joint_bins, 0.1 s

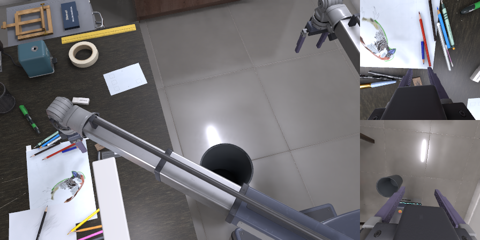R joints 0 149 193 0 -90 0, 793 -169 793, 0 0 -100, 0 -100 0, 80. L joints 46 190 215 0 -90 51, 606 753 792, 0 0 -100, 99 13 0, 40. Torso joints 542. Camera 37 544 1928, 45 -11 -89, -25 -97 -1

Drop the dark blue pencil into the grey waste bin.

128 128 128 128 128 128 255 128 128 128 128 128 126 70 128
